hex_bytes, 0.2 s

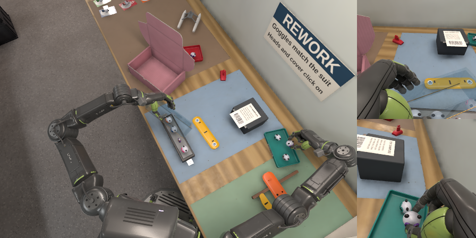R 510 960 285, -37 93 0, -9 -3 100, 11, tips 15 29 124, 16 65 125, 7 44 64, -10 41 57, -22 41 52. L -63 870 401, 43 81 -39, -67 -1 -74, 55, tips 15 -11 124, 21 -81 125, 4 -81 125, -13 -80 121, -27 -98 106. Base. Camera 1044, -1 92 39, 100 1 0

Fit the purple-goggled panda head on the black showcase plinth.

8AE7D3720800800800FFF80080080080080080080080D7EC7F480B7FB7FC80C7F68028047FF800800800961800800800800800800800800800800800800800800800800800800
